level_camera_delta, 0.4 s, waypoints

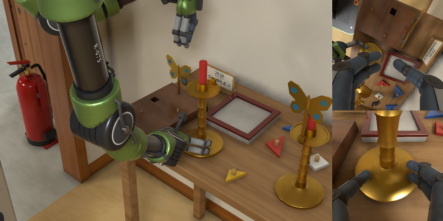R 66 1033 1217, 58 55 60, 76 -9 -64, 61, tips 0 -38 145, 12 40 147, -12 41 146. L 42 792 1393, -6 99 -10, 45 12 88, 20, tips 0 18 144, 12 -19 146, -12 -18 146. Base. Camera 1823, -1 60 80, 100 2 0

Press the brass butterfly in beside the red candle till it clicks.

R500507499499500500501t500497501i500500500m500498501 L480579568504503496507t500504502i500498501m500497502 B500500500
